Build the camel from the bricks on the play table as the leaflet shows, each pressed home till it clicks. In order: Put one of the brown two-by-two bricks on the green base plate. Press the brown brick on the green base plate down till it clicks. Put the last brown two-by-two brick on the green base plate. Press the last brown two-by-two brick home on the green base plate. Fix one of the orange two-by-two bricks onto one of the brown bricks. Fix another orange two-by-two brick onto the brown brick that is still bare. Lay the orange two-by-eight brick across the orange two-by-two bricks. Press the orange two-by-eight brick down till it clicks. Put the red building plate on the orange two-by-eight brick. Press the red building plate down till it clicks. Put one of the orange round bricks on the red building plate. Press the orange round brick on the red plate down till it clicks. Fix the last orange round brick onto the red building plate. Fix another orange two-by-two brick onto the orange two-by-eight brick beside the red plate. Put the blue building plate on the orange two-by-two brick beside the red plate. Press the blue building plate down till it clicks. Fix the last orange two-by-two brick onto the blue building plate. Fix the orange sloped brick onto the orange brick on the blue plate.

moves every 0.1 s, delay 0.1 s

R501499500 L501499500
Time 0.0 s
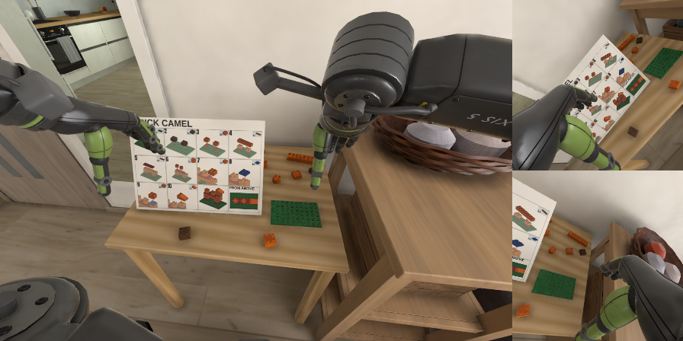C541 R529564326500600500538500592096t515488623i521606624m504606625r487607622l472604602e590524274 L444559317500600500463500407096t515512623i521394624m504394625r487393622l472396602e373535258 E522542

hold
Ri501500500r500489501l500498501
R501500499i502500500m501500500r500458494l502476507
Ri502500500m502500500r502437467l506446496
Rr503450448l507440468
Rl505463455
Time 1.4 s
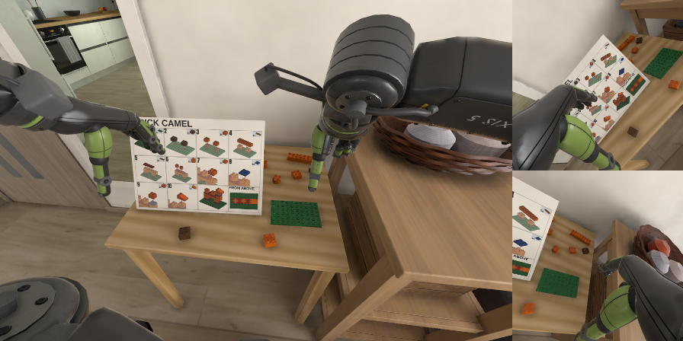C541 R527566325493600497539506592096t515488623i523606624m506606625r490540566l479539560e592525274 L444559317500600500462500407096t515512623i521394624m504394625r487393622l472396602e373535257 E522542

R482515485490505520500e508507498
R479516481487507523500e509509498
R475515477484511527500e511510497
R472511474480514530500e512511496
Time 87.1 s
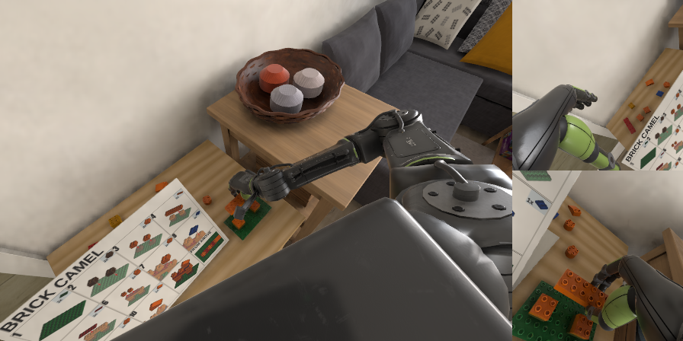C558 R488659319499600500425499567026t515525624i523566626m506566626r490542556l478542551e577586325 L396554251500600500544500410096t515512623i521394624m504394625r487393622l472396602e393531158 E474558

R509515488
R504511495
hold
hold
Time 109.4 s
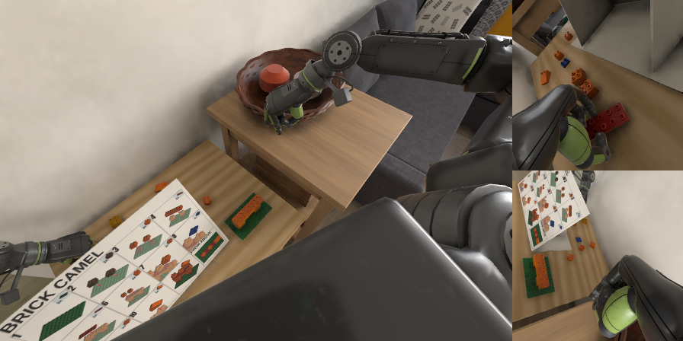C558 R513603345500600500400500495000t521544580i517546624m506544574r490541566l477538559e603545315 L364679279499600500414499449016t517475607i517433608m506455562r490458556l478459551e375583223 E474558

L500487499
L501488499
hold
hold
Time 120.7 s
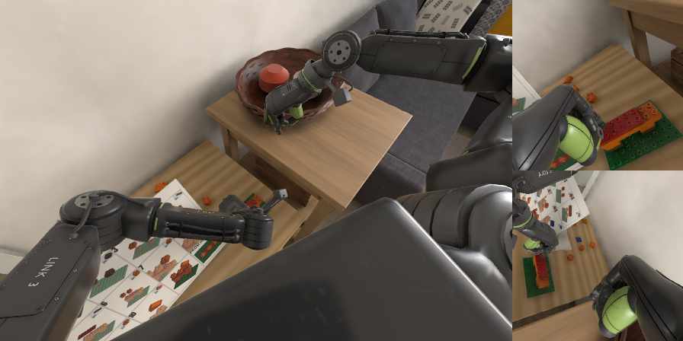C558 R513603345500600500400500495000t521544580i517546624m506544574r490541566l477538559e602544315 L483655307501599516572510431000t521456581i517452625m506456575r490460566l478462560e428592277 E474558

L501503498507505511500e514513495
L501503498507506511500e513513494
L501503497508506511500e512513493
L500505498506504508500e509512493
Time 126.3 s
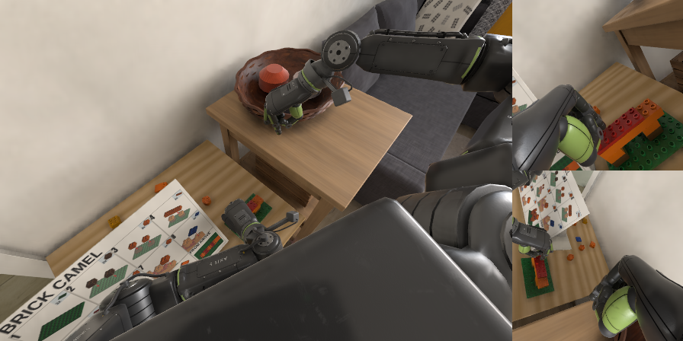C558 R513603345500600500400500495000t521544580i517546624m506544574r490541566l477538559e602544315 L485658308484594529560532427000t521456581i518454624m506456575r490460566l478462560e438624243 E474558

L513502499i500499501e519504492
L504507500e510503492
L500509500
L499511498
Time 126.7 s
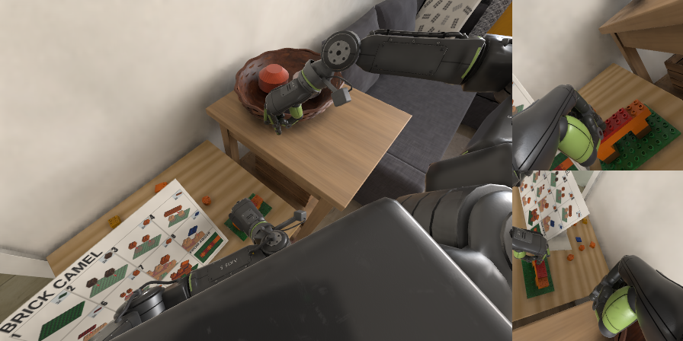C558 R512603345500600500400500495000t521544580i517546624m506544574r490541566l477538559e601544315 L488661308484595528560532427000t521456581i518454624m506456575r490460566l478462560e443625240 E474558

L499514499
L499517499
L500516498i499498501
L499516498
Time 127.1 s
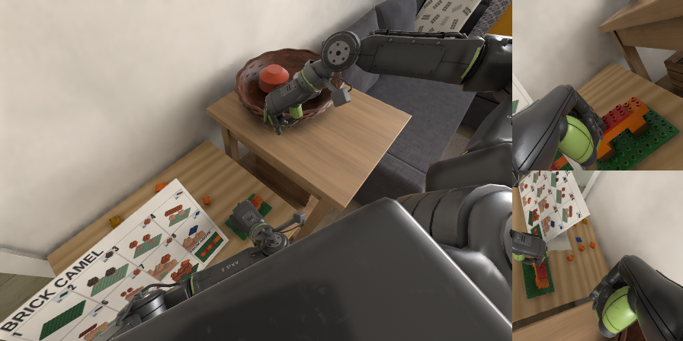C557 R513603345500600500400500495000t521544580i517546624m506544574r490541566l477538559e602545316 L488663310484594531561534428000t521456581i518454624m506456575r490460566l478462560e444626241 E474558

Li499497501
hold
Ri500502501
Rt500500508i499510503m500500504
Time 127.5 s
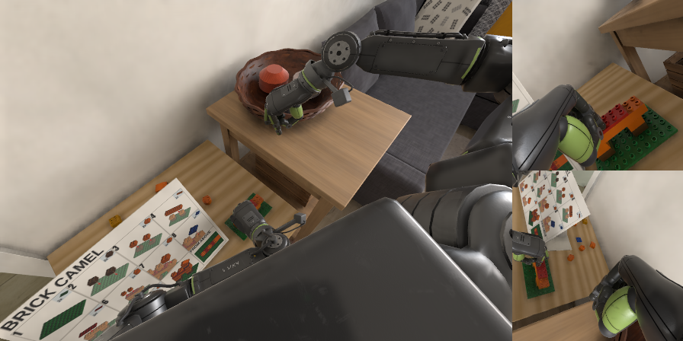C557 R513603346500600500400500495000t521544580i517547624m506544574r490541566l477538559e602545316 L489663309484594531560534428000t521456581i517453624m506456575r490460566l478462560e444626240 E474558

Rt498492529i499527505m499505523
Rt496468542i501544502m498528544l501500500
Rt495451533i506544498m498552543
Rt496453514i505528497m499551525l501501500
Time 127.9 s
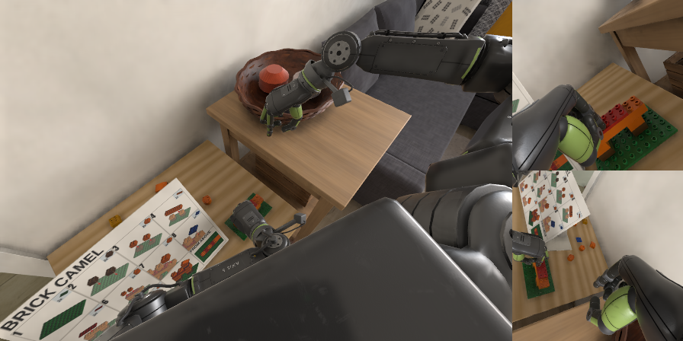C557 R513603346500600500400500495048t517516623i518588628m504570619r490541566l478538559e602545316 L489663309484594531560534428000t521456581i517452624m506456575r490460566l478462560e444626240 E474558

Rt499474501i505518496m503536506
Rt500488498m502517500
Rt500496499
Li499498501
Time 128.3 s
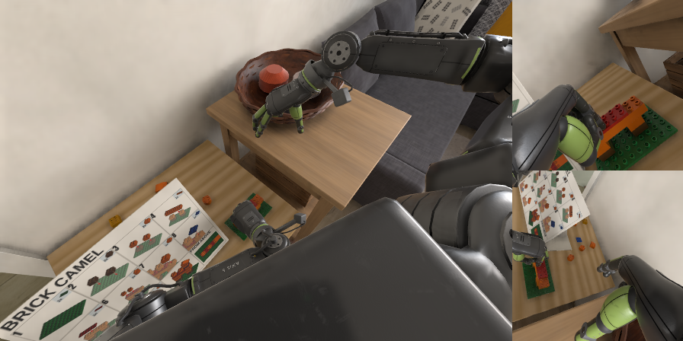C557 R513603346500600500400500495096t515489623i523605624m506606625r490541566l478539559e602545316 L489663309484594531560534428000t521456581i517452624m506456575r490460566l478462560e444626240 E474558

Rt500510501i500487501m500488500 L497511500
Rt500511501i500485501 L497500500
Rt500514501i500487500m500489500 L497489500i499497501
Rt499512500i501489500m500488500 L497481500e498498507
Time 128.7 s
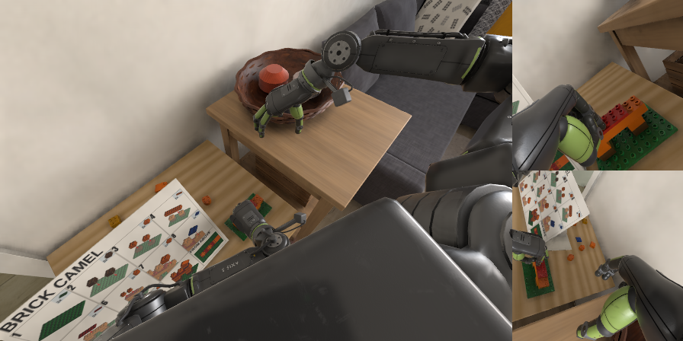C558 R513603345500600500400500495078t515500624i523591625m506594625r490541566l478539559e601545315 L488661308484594529560532427000t521456581i517452625m506456575r490460566l478462560e443626239 E474558

Rt500512500i501489500m500488500 L494476503498499501500i500499500e497496511
Rt500505500i500495500m500489500 L486475512495499501500i500501500e495493515
Rt500504500i500497500m501495500 L477477522492499501500i500502500e491490521
Rt500503500m501497500 L467481531489499502500e483482533
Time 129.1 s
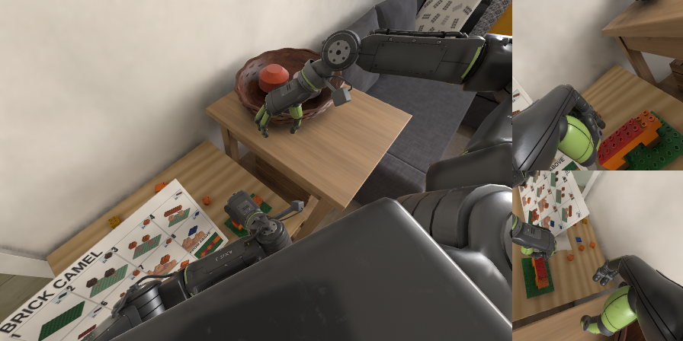C558 R512602345500600500400500495057t515510625i524582625m506581626r490541566l478539559e601544315 L482651314483596522561528426000t521456581i517451625m506456575r490460566l478462560e440623246 E474558

Ri500498500m500499500 L466479527488501501500e475478534
Rt500506500i500496500m500496499 L474469512490507496500e471482520
R494504497500499500500t500501500i500499500m499500500 L485464494494512493500e471491504
R484514492500497500500m500501500 L495466480498514491500
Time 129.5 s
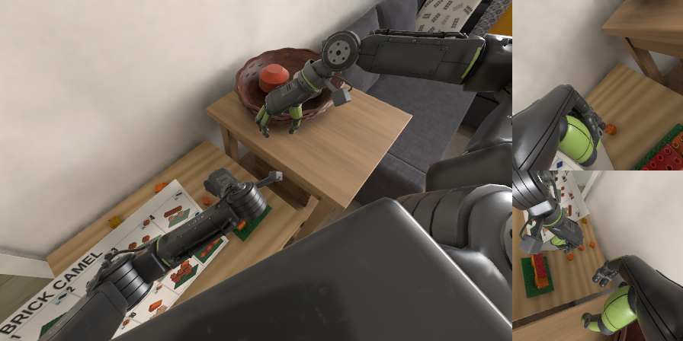C558 R512604345500600500400500494049t515515625i524579625m506579625r490541566l478539559e601544315 L471639319488599509554514417000t521456581i517453624m506456575r490460566l478462560e428616254 E474558

R474525490500495500500 L500472474501515491500
R466531490500494501500i500501500 L499480474503516491500
R463534490500493501500 L495486476505516491500
R462535490501493500500 L492492478506516492500
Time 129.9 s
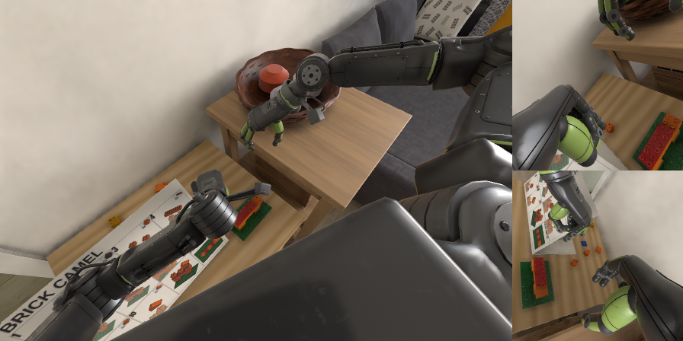C558 R498617341500600499401500485052t515513625i524580625m506581625r490541566l478539559e589546326 L471629309504599514534512407000t521456581i517453624m506456575r490460566l478462560e416616246 E474558

R462535489501493500500e460511524 L491496479506516492500
R464534488501493501500e459512521 L489499479506515491500e458489462
R464534488500493501500e458516518 L484499480506515492500e454480459
R463535489500493501500e456521515 L476494483504516494500
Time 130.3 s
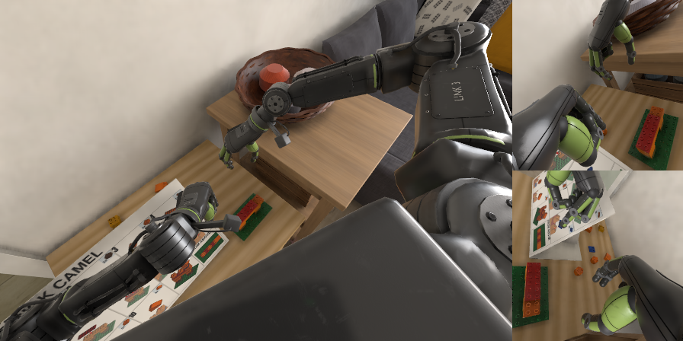C558 R482633337500600499403500474052t515513625i524580625m506581625r490541566l478539559e571551335 L467628300520596520513518402000t521456581i517453624m506456575r490460566l478462560e398611229 E474558

R463535489501493501500 L468486489501516496500e451459469
R463534490501493501500 L462475497499514501500e456449483
R463534490501493501500 L459467505497511505500
R465536489500493500500 L461465509494507508500
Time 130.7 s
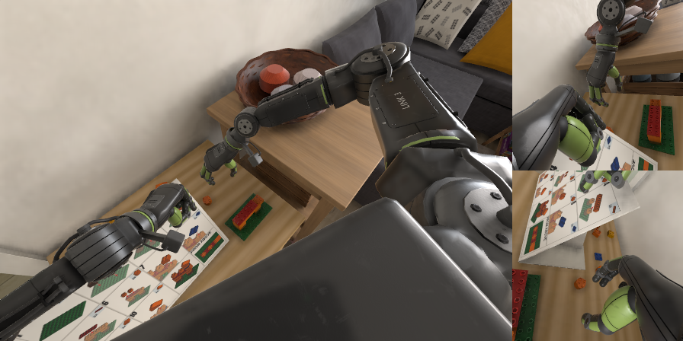C558 R466649333500600500407500464052t515513625i524580625m506581625r490541566l478539559e552563339 L452619298523596514492517402000t521456581i517453624m506456575r490460566l478462560e379592221 E474558

R467534490500494501500 L463463511494505510500
R471534491501495501500 L465462513493504512500
R479531493501496501500 L468464513493502512500
R488527496500497501500 L473468511494501510500
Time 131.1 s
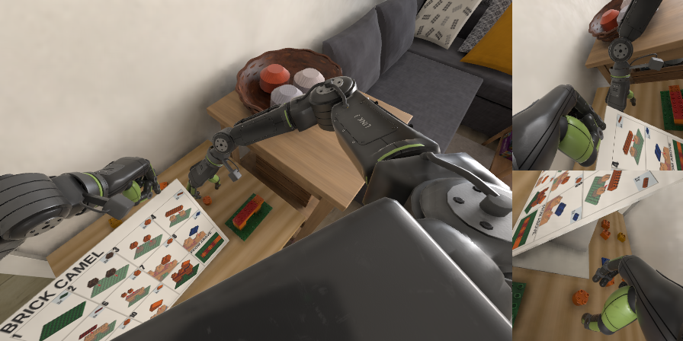C558 R454663329500600500410500457052t515513625i524580625m506581625r490541566l478539559e540574336 L437604303509599505485506401000t521456581i517453624m506456575r490460566l478462560e374579226 E474558

R495518498 L482477508496501507500
R499508498 L493489504498500504500
L500497500
hold
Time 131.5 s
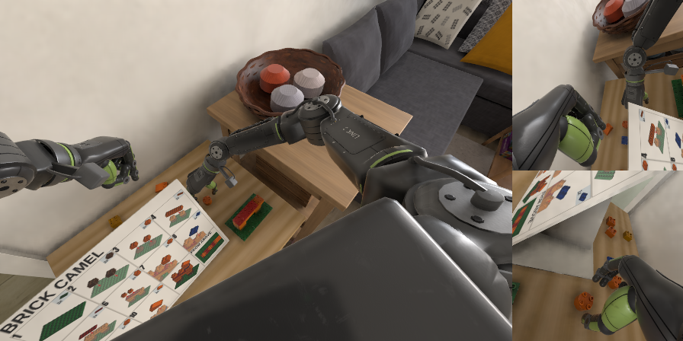C558 R452670328500600499411499455052t515513625i524580625m506581625r490541566l478539559e535582332 L430597305500600500484500401000t521456581i517453624m506456575r490460566l478462560e373571231 E474558

L501499499
hold
hold
R501498501 L502500500
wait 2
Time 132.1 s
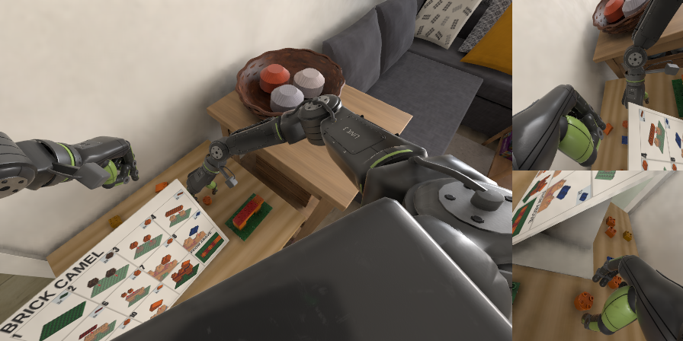C558 R452669329500600499411499455052t515513625i524580625m506581625r490541566l478539559e535582333 L430597305500600500484500401000t521456581i517453624m506456575r490460566l478462560e373572232 E474558

hold
R501509499501500500500t500505500i500495500m500495500e493505498
R500519499501500499500
R500520499t500505500i500495500m500495500 L501499500
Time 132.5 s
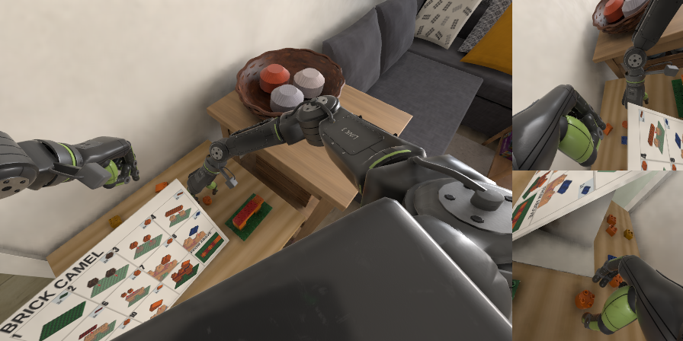C558 R452673329500600500411500455048t515515625i524578625m506578625r490541566l478539559e534583332 L430597305500600500484500401000t521456581i517453624m506456575r490460566l478462560e373572232 E474558

R500514500t500504500i500495500m500495500
R501508499t500504500i500495500m500495500
Rt500504500i500495500m500495500
Rt500505500i500495500m500495500
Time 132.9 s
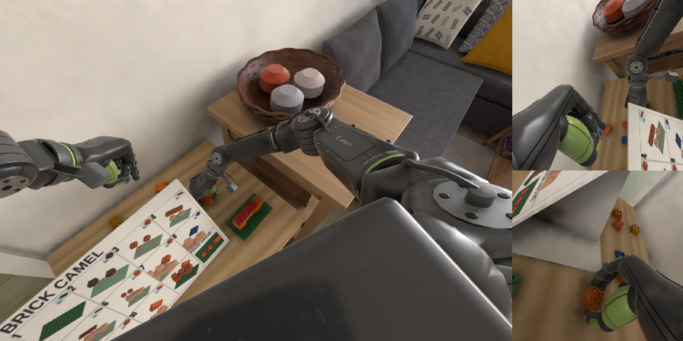C558 R452678329501600500411501455035t515521625i524570625m506571625r490541566l478539559e532588329 L430597305500600500484500401000t521456581i517453624m506456575r490460566l478462560e373572232 E474558

Rt500505500i500495500m500495500
Rt500505500i500495500m500495500
Rt500501500i500499500m500495500
Rm500498500
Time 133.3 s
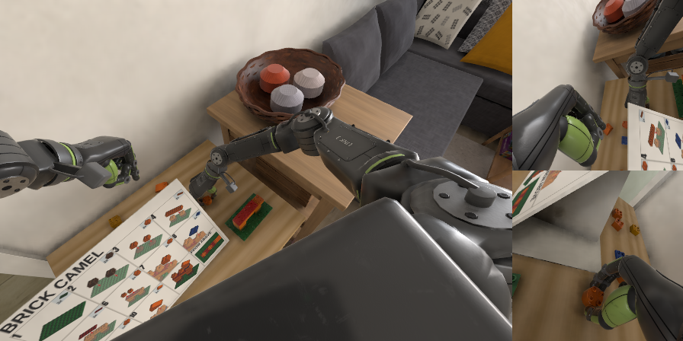C558 R451678329501600500411501455027t515524625i524567626m506566626r490541566l478539559e532588329 L430597305500600500484500401000t521456581i517453624m506456575r490460566l478462560e373572232 E474558

R501498500t501511497i499494498m500497498r500500499
R501494500t501520495i499490498m500493497r500500497l501500497
R501489499i499490498
R501483499r500500497
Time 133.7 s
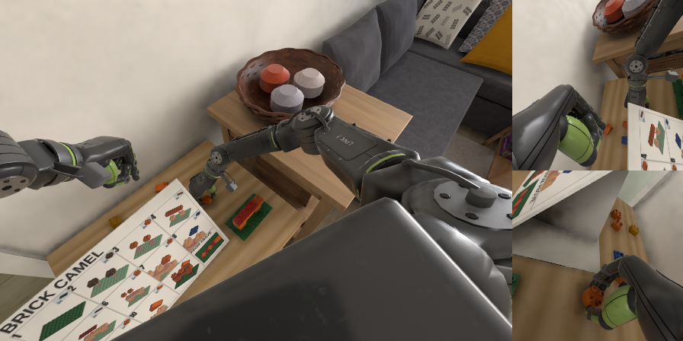C558 R451676329500600500411501455024t515526624i524566626m507565625r490541564l479539557e533586330 L430597305500600500484500401000t521456581i517453624m506456575r490460566l478462560e373572232 E474558

R501480499t502517495i498490497m499492497r500500497l501501498
R501486499l501501498
Rr500500497l500501498
hold
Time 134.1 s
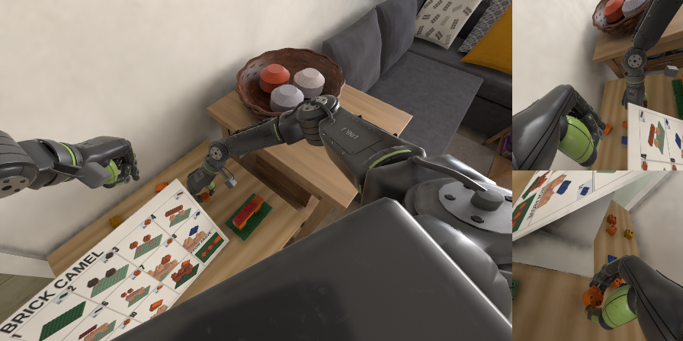C558 R452671329500600500411501455024t515526624i524566626m506565625r490541560l479541554e534582332 L430597305500600500484500401000t521456581i517453624m506456575r490460566l478462560e373572232 E474558

Rt503518495r500501497l500500498
hold
Rt503519495i498489497m500492497r500501497l500501498
R508495498500498500500t502520495r500501498l500501498
R520489495499496500500t502520494e516490506
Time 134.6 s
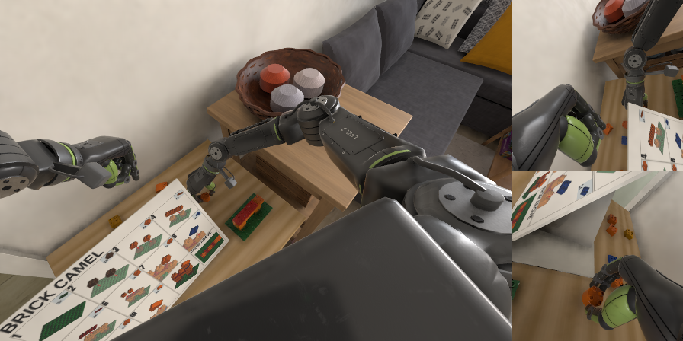C558 R452671329501600500411501455024t515526624i524566626m506565625r490542557l478541552e535582333 L430597305500600500484500401000t521456581i517453624m506456575r490460566l478462560e373572232 E474558

R531484493499493501500t502521494m500491497r500501499
R538480491499491501500t502522493i499488496m500491496
R541479488499490500500t502524492i498486495m500490495
R540478485499490499500
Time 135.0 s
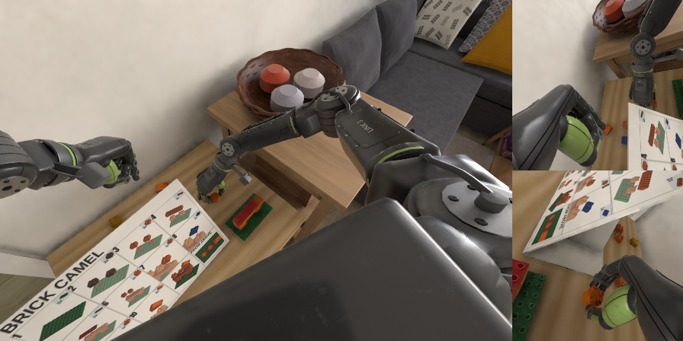C558 R466664325500600499416499445024t515526624i524566626m506565625r490543556l478541551e550576336 L430597305500600500484500401000t521456581i517453624m506456575r490460566l478462560e373572232 E474558

R537480478499489499500i498487496m500490496e528483502
R532480472499488499500e523484501
R525484468499489498500e516489500
R519491466499489498500e506492501
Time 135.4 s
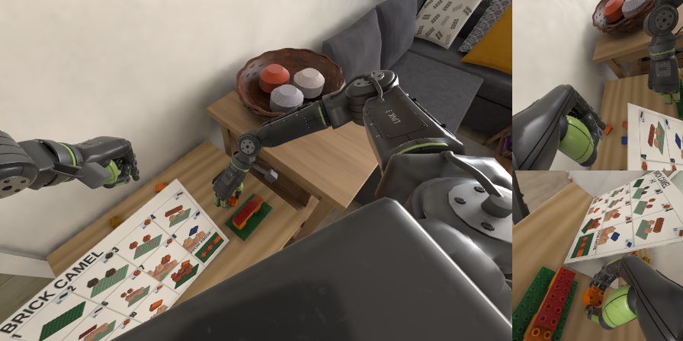C558 R480655315501600499427500432024t515526624i524566625m506565625r490543556l478541551e560569336 L430597305500600500484500401000t521456581i517453624m506456575r490460566l478462560e373572232 E474558

R512500473499491499500
R506510484499495499500
R503512493
R501506497
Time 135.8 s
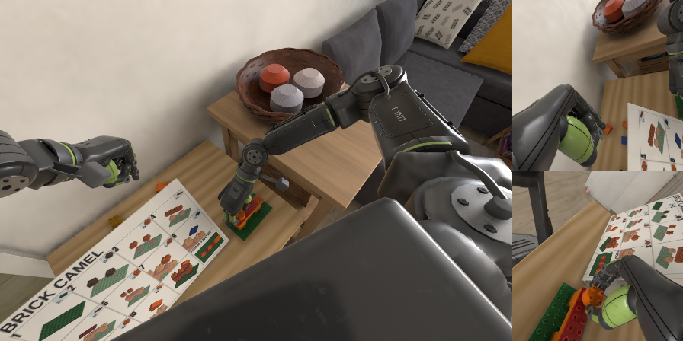C558 R485656306502600498434500425024t515526624i524566625m507565625r490543556l478541551e560569336 L430597306500600500484500401000t521456581i517453624m506456575r490460566l478462560e373572232 E474558

hold
hold
R499500499
R497502500500501500500
R496502500500502500500
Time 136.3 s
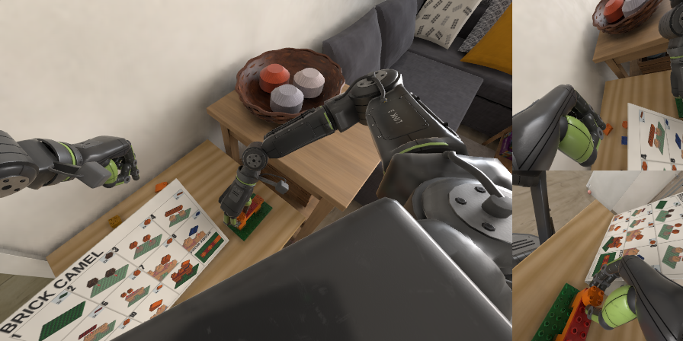C558 R485658305503600498435500424024t515526624i524566625m507565625r490543556l478541551e559570336 L430597306500600500484500401000t521456581i517453624m506456575r490460566l478462560e373572232 E474558

R496502499
R497502499
R499502499
R501502499
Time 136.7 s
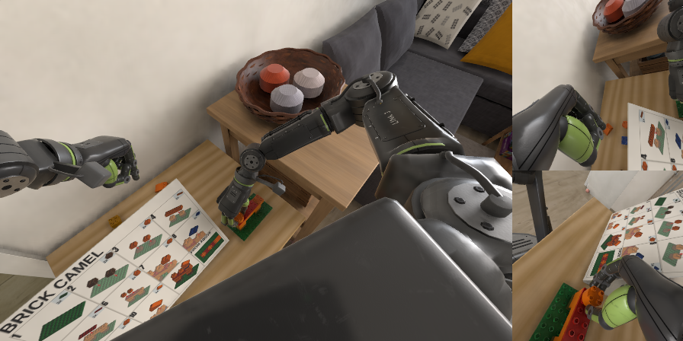C558 R483659305503600497433500425024t515526624i524566625m507565625r490543556l478541551e558572336 L430597306500600500484500401000t521456581i517453624m506456575r490460566l478462560e373572232 E474558

R501503499t504524492
hold
hold
R501503500
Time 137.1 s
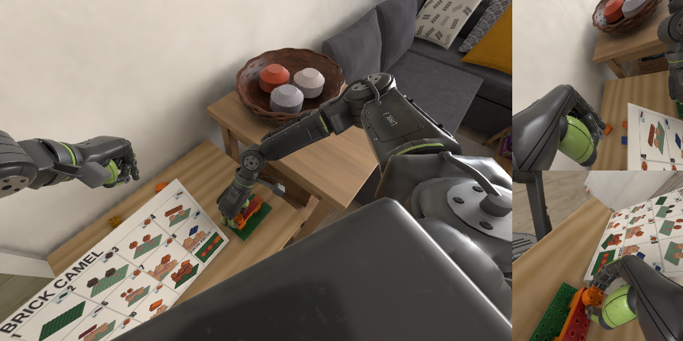C558 R483660305503600497433500425024t515526624i524566625m507565625r490543556l478541551e558572336 L430597306500600500484500401000t521456581i517453624m506456575r490460566l478462560e373572232 E474558

R501506500
R501508499
R501509499
R501512499t502524492
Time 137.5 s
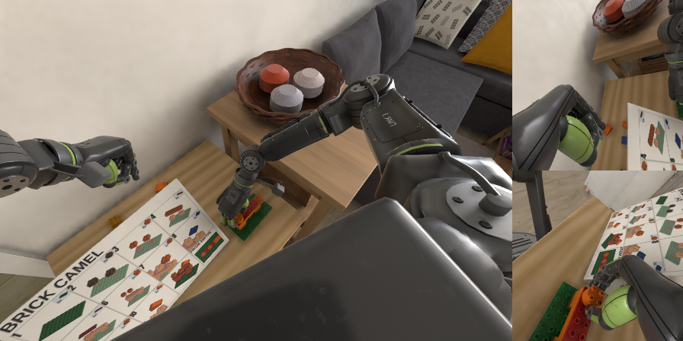C558 R483661306503600498433500425024t515526624i524565625m507564625r490543556l478541551e557573336 L430597306500600500484500401000t521456581i517453624m506456575r490460566l478462560e372572232 E474558

R502514499
hold
R502514500
hold
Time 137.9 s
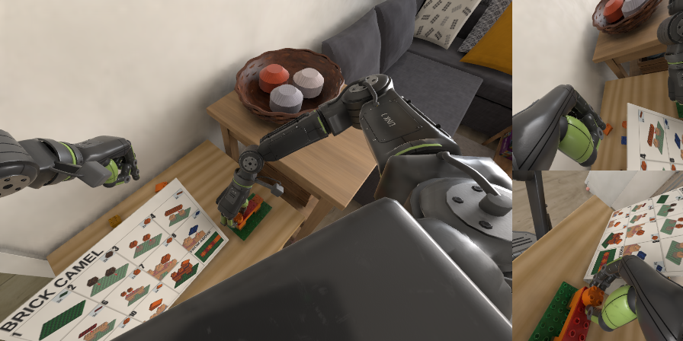C558 R482661306503600498433501426024t516526623i524565625m507564625r490543556l478541551e556573337 L430597306500600500484500401000t521456581i517453624m506456575r490460566l478462560e372572233 E474558

hold
R502506500t501513497i499494498m499495498
R502500500498500501500t500499500i500499500m500499500e503501499
R502499500t500497500i500502500m500502500e503498500
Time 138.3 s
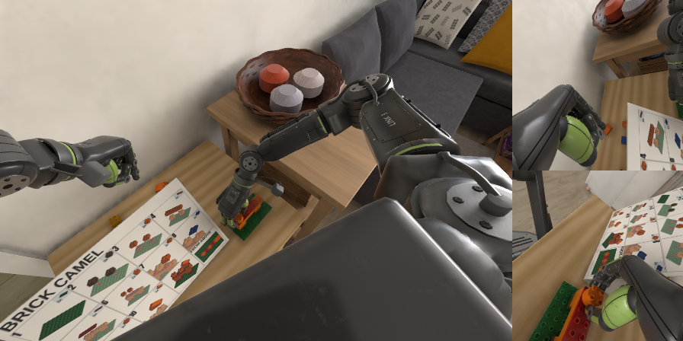C558 R483661306503600497433500425025t515525624i525566625m506565625r490543556l478541551e557573336 L430597306500600500484500401000t521456581i517453624m506456575r490460566l478462560e373572232 E474558

R502499499t500496500i500504500m501504500e501499500
R502496498t500490500i500512500m500512500r500499502l500499501e502499500
R501493498t500486501i499514500m500514500r500497503l501497503
R500489499t500491501i499509500r500498506l501498505
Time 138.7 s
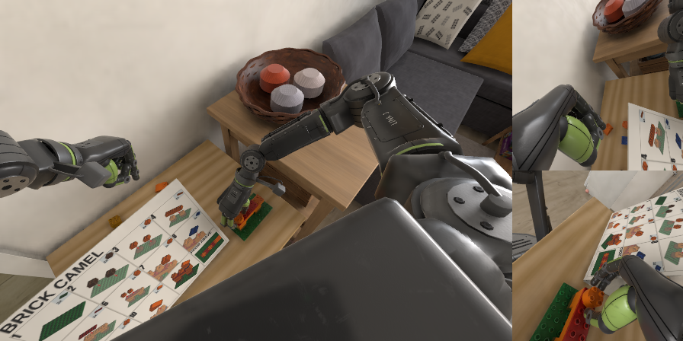C558 R483660305503600497433499426041t515518624i525575626m507573625r490542557l478541552e558572336 L430597305500600500484500401000t521456581i517453624m506456575r490460566l478462560e373572232 E474558

R500487500t500497500m500504500r500499504
R501488501496500504500t500501500r500500503l500500502
R502489502491501508500r500500502l500500504
R503491502489501509500r500500502l500501503
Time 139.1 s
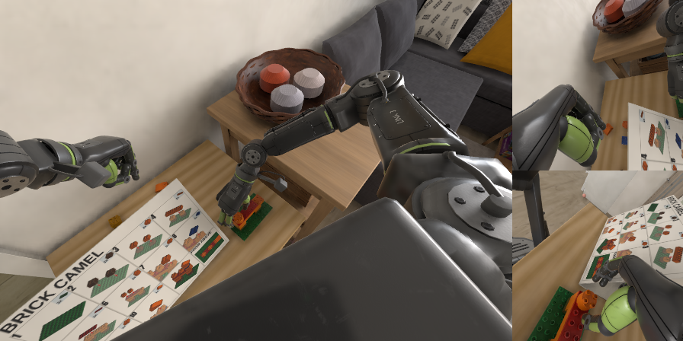C558 R483655306499600492433493426053t515513624i524580625m507580625r490540562l478539556e561571336 L430597306500600500484500401000t521456581i517453624m506456575r490460566l478462560e373572232 E474558

R502491502489500509500r500500502l501500502
R502491502489500509500r500500502l501500501
R501492502490501508500r500500502
R501495501493501505500
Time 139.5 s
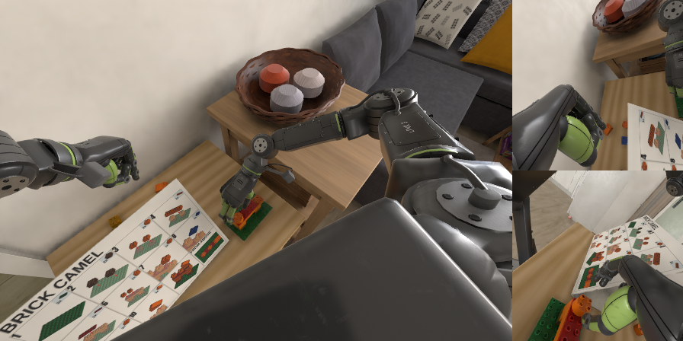C558 R483650306484595475435470430052t515513624i524580625m507580625r490540565l479539559e570578331 L430597306500600500484500401000t521456581i517453624m506456575r490460566l478462560e373572232 E474558

hold
R500499500
hold
R500499499
hold
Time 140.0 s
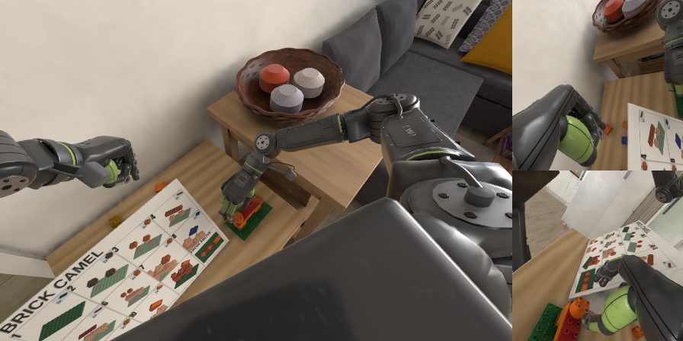C558 R483650306482594472435467431052t515513624i524580625m507580625r490540566l479539559e570579330 L430597306500600500484500401000t521456581i517453624m506456575r490460566l478462560e373572232 E474558

R500499498
hold
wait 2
Rt504502501i500504500m500501501
Rt528516499i501519498m500512502r500499505l500500501
